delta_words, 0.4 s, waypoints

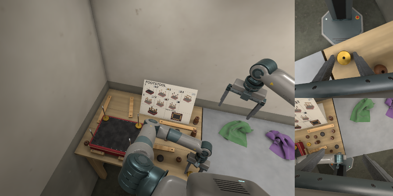R 451 660 488, 0 100 0, 82 0 -57, 128. L 319 1159 318, -16 95 -28, -88 0 48, 63. Base. Camera 1176, 2 76 64, 100 -3 0

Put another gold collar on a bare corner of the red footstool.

R right 0 tipaway 0 L right 0 tipaway 0 close 51 B500500500
